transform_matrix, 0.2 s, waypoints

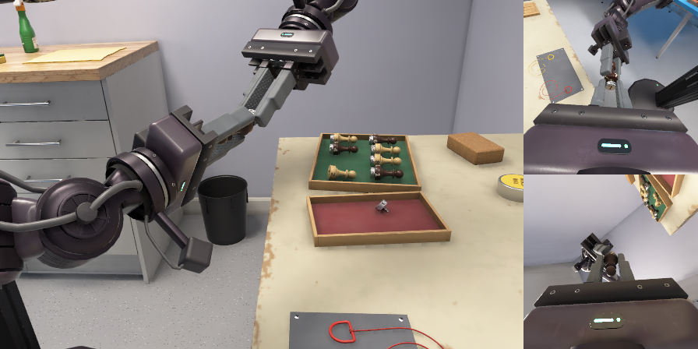R 445 284 193, -12 99 11, -57 2 -82, 26. L 440 317 202, 12 -81 -57, -99 -14 0, 19. Camera 803 -10 350, -67 61 -43, 69 72 -5
right matrix: 0.812 -0.572 -0.118 0.445 0.161 0.025 0.987 0.284 -0.561 -0.820 0.112 0.193; gripper: 0.026
left matrix: 0.077 -0.990 0.116 0.440 -0.564 -0.139 -0.814 0.317 0.822 -0.003 -0.569 0.202; gripper: 0.019

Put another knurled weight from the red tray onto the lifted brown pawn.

right matrix: 0.432 -0.892 -0.130 0.444 0.162 -0.065 0.985 0.285 -0.887 -0.447 0.117 0.193; gripper: 0.000
left matrix: 0.076 -0.990 0.118 0.440 -0.564 -0.140 -0.814 0.316 0.823 -0.005 -0.569 0.202; gripper: 0.000
